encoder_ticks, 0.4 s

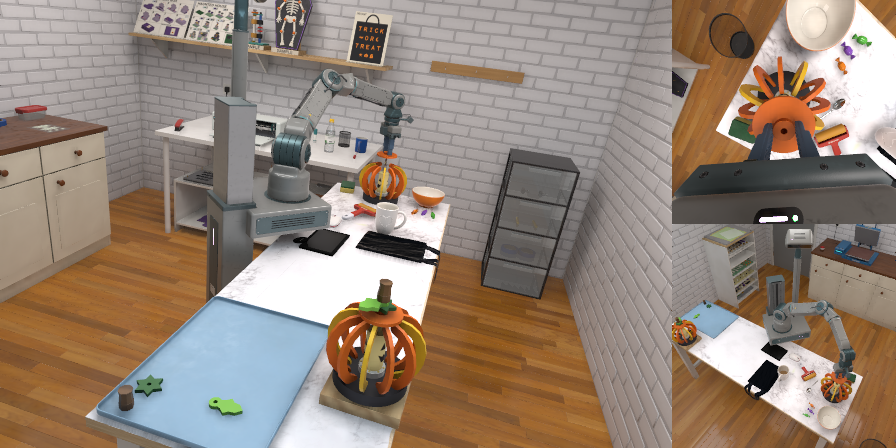R joints -46 56 -53 67 -137 -76 5, 660 222 233, 2 0 -100, -15 -99 -1, 31. Torso joints 566. Base. Camera -706 -1449 738, 52 76 -38, 85 -52 11
1524,2684,1441,2807,493,1188,2110,31,566,0,0,2048

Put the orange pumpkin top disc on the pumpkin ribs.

1524,2710,1455,2833,510,1232,2096,21,566,0,0,2048
